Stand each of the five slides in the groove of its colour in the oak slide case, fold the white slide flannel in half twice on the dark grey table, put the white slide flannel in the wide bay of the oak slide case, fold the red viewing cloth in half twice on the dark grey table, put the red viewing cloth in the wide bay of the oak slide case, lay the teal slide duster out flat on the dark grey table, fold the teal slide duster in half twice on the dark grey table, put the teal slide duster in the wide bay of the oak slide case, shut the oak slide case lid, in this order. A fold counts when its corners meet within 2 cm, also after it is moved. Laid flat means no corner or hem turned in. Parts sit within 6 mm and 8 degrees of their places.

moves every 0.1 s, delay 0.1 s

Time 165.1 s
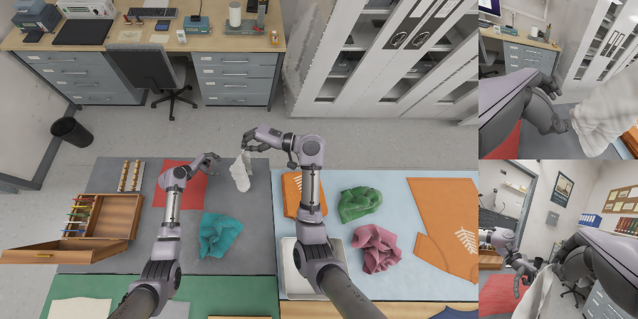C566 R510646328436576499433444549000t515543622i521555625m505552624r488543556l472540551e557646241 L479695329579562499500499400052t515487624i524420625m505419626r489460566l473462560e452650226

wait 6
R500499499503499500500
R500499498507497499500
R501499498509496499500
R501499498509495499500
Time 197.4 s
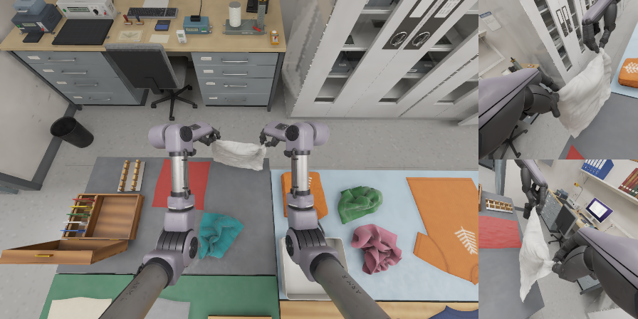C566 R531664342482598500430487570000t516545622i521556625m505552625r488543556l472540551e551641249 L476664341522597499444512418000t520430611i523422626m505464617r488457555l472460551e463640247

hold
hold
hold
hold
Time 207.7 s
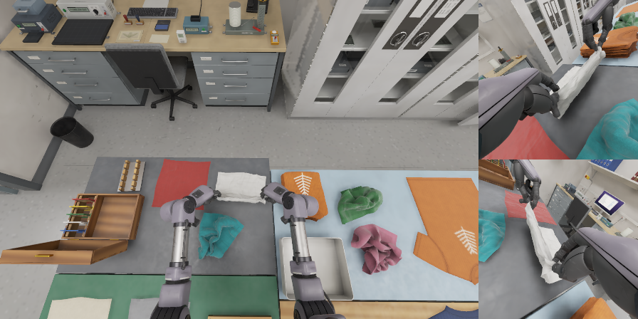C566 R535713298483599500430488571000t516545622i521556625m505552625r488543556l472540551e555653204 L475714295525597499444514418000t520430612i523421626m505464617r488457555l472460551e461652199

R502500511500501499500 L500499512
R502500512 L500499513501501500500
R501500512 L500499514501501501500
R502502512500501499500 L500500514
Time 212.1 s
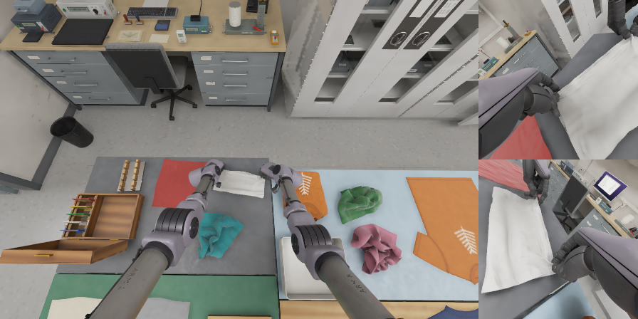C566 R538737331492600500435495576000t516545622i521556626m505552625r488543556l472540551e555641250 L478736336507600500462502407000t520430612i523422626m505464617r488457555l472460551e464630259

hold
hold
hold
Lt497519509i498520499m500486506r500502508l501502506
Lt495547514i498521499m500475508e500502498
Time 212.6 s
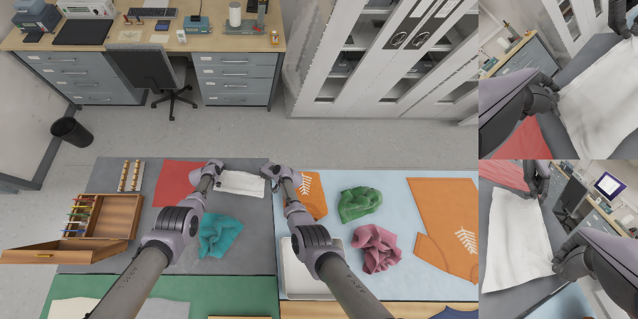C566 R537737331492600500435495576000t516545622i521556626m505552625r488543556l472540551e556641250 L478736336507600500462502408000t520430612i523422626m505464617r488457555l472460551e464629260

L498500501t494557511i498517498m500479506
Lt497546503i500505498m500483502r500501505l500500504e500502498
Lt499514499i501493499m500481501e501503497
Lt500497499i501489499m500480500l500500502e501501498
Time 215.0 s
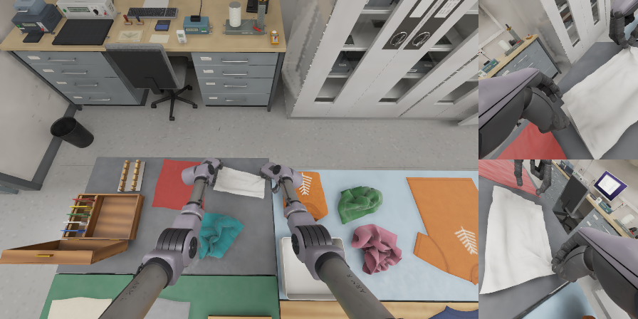C566 R538737331493600500435495576000t516544622i521555626m505552624r488543556l472540551e556641250 L475729335512599499460504409040t515480624i523426625m505426625r489460566l473462559e463640246

L496488498500501496500
hold
L499498500
hold
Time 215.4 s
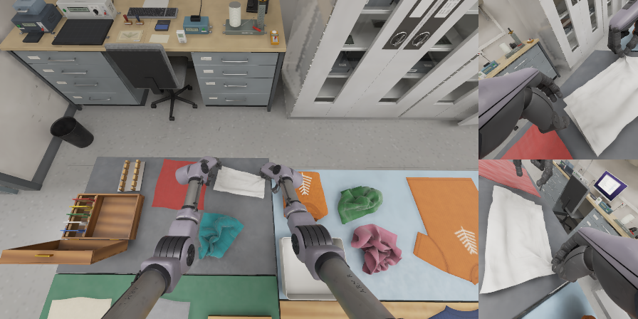C566 R538737331493600500435495576000t516544622i521555626m505552624r488543556l472540551e556641250 L474724334517599499459507409040t515480624i523426625m505426625r489460566l473462559e461643242

hold
hold
R500499500e499506495 L500499500e501504498
Re498514490 Le501510495
Re498520487 Le502516493
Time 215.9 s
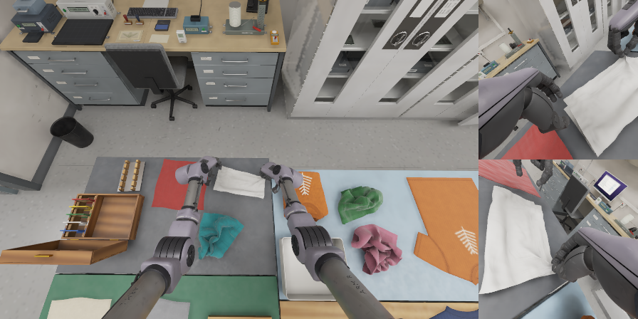C566 R538736331493600500435495576000t516544622i521555626m505552624r488543556l472540551e556642249 L474723334517599499459507409040t515480624i523426625m505426625r489460566l473462559e461643241

Re498522486 Le502518493
Re498521488 Le502518494
R500500500e498518490 L500500500e502516495
R500501500e499512495 L500501500e501510497
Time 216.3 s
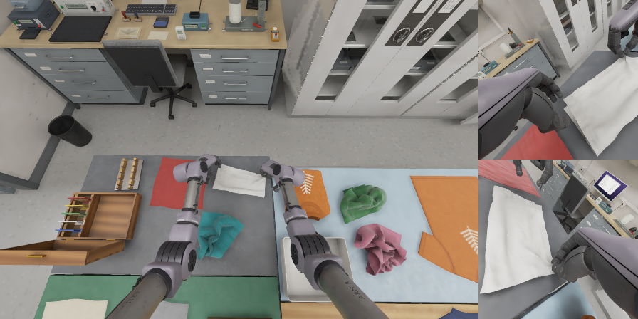C566 R533730329493600500436495576000t516544622i521555626m505552624r488543556l472540551e550644242 L469717332517599499458506409040t515480624i523426625m505426625r489460566l473462559e457644237

hold
hold
hold
R500500500
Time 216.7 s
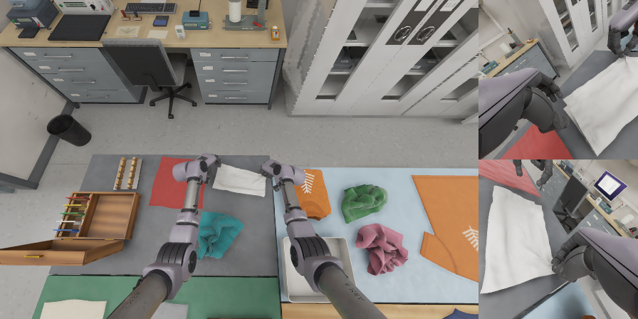C565 R533728332493600500435495576000t516544622i521555626m505552624r488543556l472540551e550645244 L469715335517599499458506409040t515480624i523426625m505426625r489460566l473462559e457644239

hold
Lt500502500i500498500m500498500
L502503500499498499500t500506500i500495500m500495500
L503506499499495498500i501495500m500495500
L504509498498493497500m500496500
R500500500 L505511497497492496500i500498500
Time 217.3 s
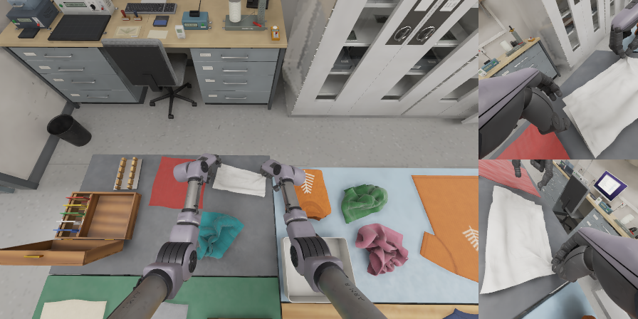C565 R533728332493600500435495576000t516544622i521555626m505552624r488543556l472540551e550645244 L469716335519598499462506408048t515485624i523421625m505421625r489460566l473462559e457644239

L505511498497492496500
L504511499497491496500
L502512499496490496500
L501513499497491496500
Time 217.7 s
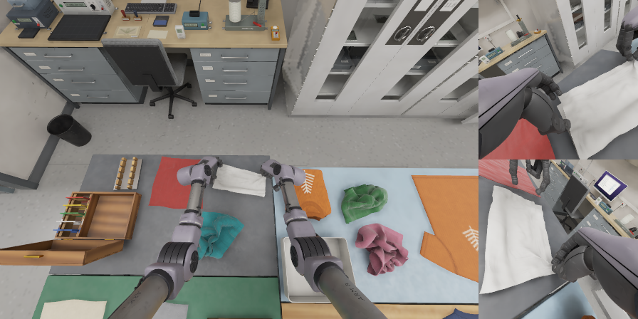C565 R533728332493600500435495576000t516544622i521555626m505552624r488543556l472540551e550645244 L471721334525597497474504404051t515486624i524420625m505419625r489460566l473462559e458644239

L500512500498495498500
L499511500499498499500
L500509500
L500508499
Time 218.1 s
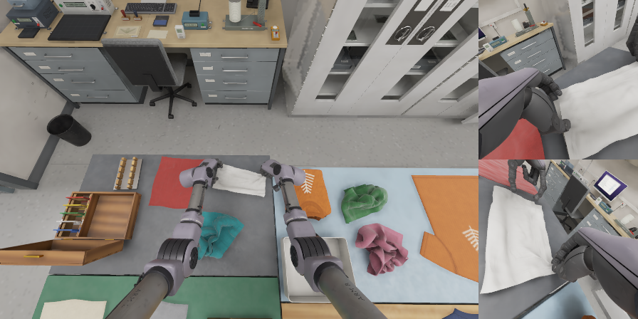C565 R533728332493600500435495576000t516544622i521555626m505552624r488543556l472540551e550645244 L472726334529596496482501402052t515486624i524420625m505419625r489460566l473462559e458643242

L500506500
L500504500
L500502500
L500502500
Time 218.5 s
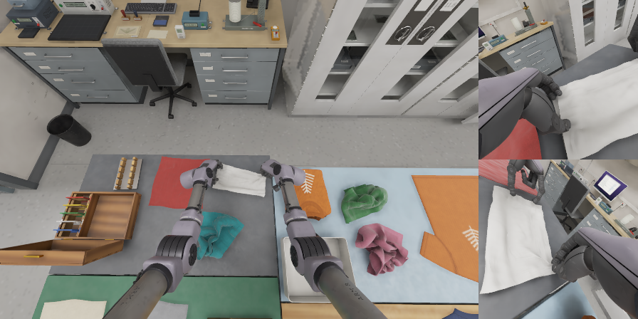C565 R533728332493600500435495576000t516544622i521555626m505552624r488543556l472540551e550645244 L472728334529596496482501402052t515486624i524420625m505419625r489460566l473462559e457642243

L500502500
hold
L500501500
hold
hold
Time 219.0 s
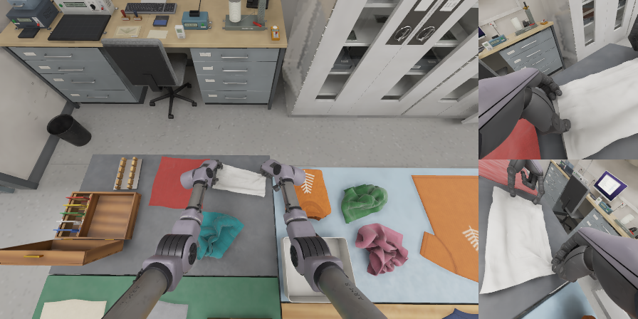C565 R533728332493600500435495576000t516544622i521555626m505552624r488543556l472540551e550645244 L472729334529596496482502402051t515486624i524420625m505420625r489460566l473462559e457642244

hold
L500501499501500500500
L500502499502500500500
hold
hold
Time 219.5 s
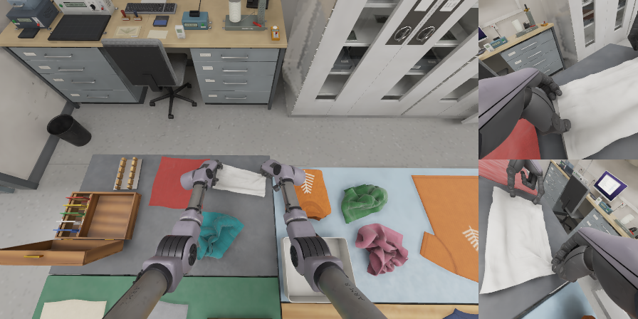C565 R533728332493600500435495576000t516544622i521555626m505552624r488543556l472540551e550645244 L472729334529596498482503402052t515487624i524420625m505420625r489460566l473462559e457642243

hold
Lt498513500
hold
hold
hold
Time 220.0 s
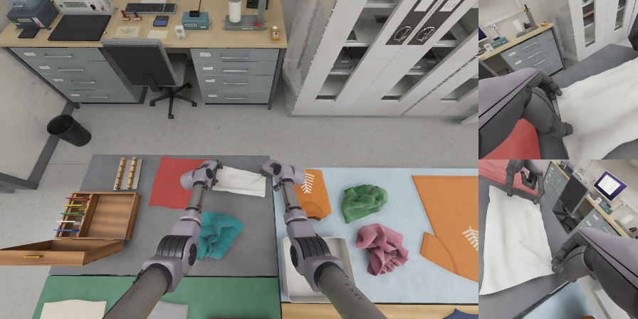C565 R533728332493600500435495576000t516544622i521555626m505552624r488543556l472540551e550645244 L472729334529596498482503402061t514496625i524420625m505420625r489460566l473462559e457642243

hold
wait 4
L500500499499500500500
L500498499
L501496500498500500500
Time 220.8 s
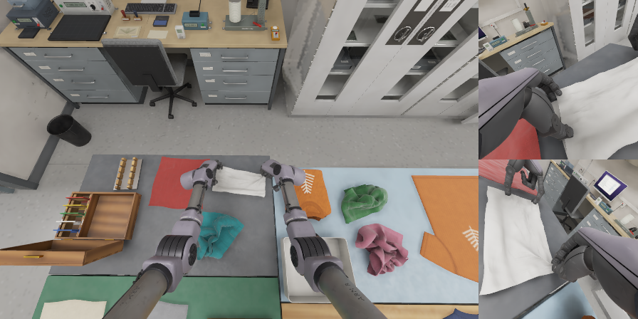C565 R533728332493600500435495576000t516544622i521555626m505552624r488543556l472540551e550645244 L472729334529596497482502402064t514499624i524420625m505419625r489460566l473462559e457642244

L501496500
L500497501499500500500
hold
hold
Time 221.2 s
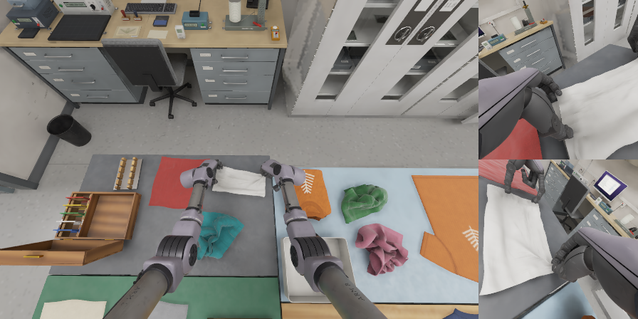C565 R533728332493600500435495576000t516544622i521555626m505552624r488543556l472540551e550645244 L472728334529596495482500402065t513499624i524420625m505419625r489460566l473462559e457642243

hold
L499500499t502498500
L499500497t502494500
L498500495t501491500
L498500495t500494500
L498500496t500494500
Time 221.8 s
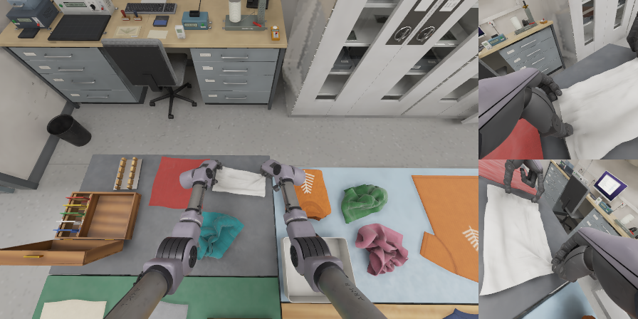C565 R533728332493600500435495576000t516544622i521555626m505552624r488543556l472540551e550645244 L471728333529596495482500402059t515494624i524420625m505419625r489460566l473462559e457643242

L498500497t500497500i500501500m500501500
L498501497t501490499i500505499m500505499r500499498l500500499
L499502499t500498500i500499500m500501500r500500499l500501500
L500503500i500498500m500499500
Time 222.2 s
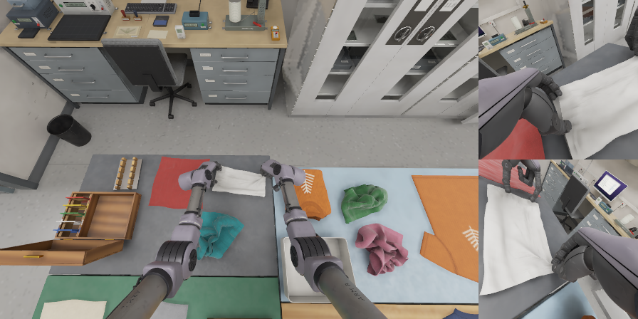C565 R533728332493600500435495576000t516544622i521555626m505552624r488543556l472540551e550645244 L470728332529596495482500402051t515487624i523421625m505421625r489460566l473462559e457644240

L500503501r500500501
L500503500
L500503500
L500503500
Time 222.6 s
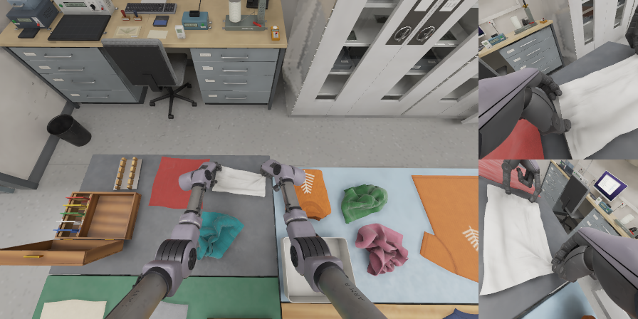C565 R533728332493600500435495576000t516544622i521555626m505552624r488543556l472540551e550645244 L470729332529596495482500402052t515487624i524420625m505420625r489460566l473463559e457643241

L500503499m500499501
Lm500498501
hold
Lm500497501
Lt500499500m500497502
Lt498508500m500496502
Lt498512500
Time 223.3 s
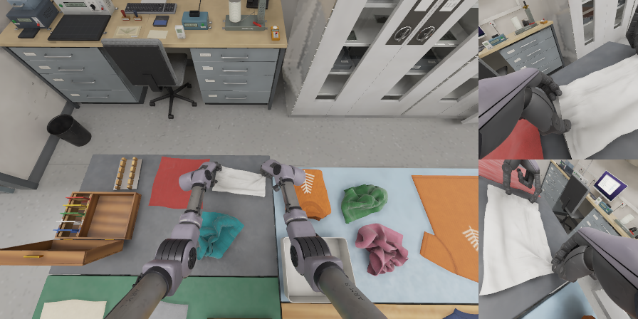C565 R533728332493600500435495576000t516544622i521555626m505552624r488543556l472540551e550645244 L470729332529596496482501402051t515487624i524420625m505421624r489460566l473463559e457643241

hold
hold
hold
hold
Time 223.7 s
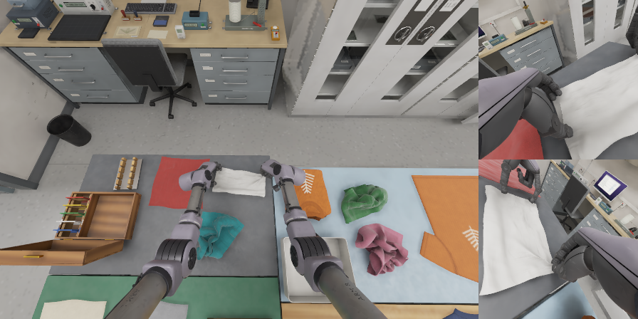C565 R533728332493600500435495576000t516544622i521555626m505552624r488543556l472540551e550645244 L470729332529596496482501402063t513499624i524420625m505422625r489460566l473463559e457643241

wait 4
Lt499508500
hold
Lt499509498
Lt499508497
Lt499507498
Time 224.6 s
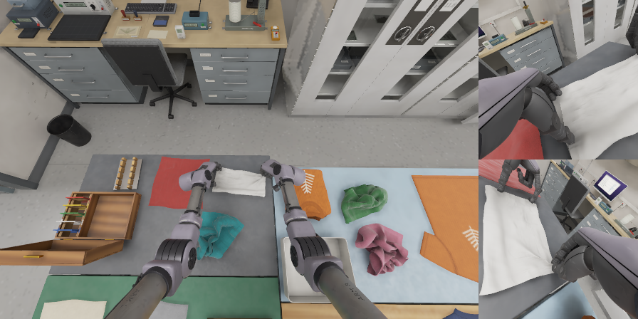C565 R533728332493600500435495576000t516544622i521555626m505552624r488543556l472540551e550645244 L470729332529596496482501402072t512508624i524420625m505422625r489460566l473463559e457643241

Lt499503499
Lt500501500
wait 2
L501502499496498501500
L501501500493496501500
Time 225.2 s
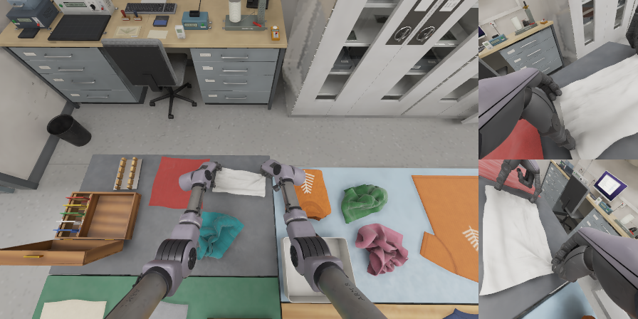C565 R533728332493600500435495576000t516544622i521555626m505552624r488543556l472540551e550645244 L470729332529596496483501402077t511513622i524420625m505421625r489460566l473463559e457643241

L501502500494497501500
hold
hold
hold
